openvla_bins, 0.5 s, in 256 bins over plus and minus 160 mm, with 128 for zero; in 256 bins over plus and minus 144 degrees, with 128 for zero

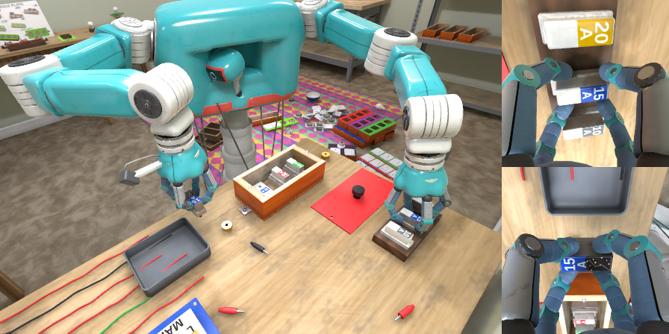R -111 61 520, 7 78 63, 10 -63 77, 22, tips 0 -17 121, 18 0 122, 0 18 122, -18 0 122. L 327 100 546, 18 85 50, 98 -9 -20, 38, tips 0 26 123, 25 0 123, 0 -26 123, -25 0 123. Base. Camera 481, -6 -78 -62

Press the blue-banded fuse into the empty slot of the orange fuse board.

85 172 118 128 128 128 14 128 128 128 128 128 129 128 129 128 128 128 129 128 128 128 128 128 128 78 128 128 128 128 128 128 128 128 128 128 128 128 128 128 128
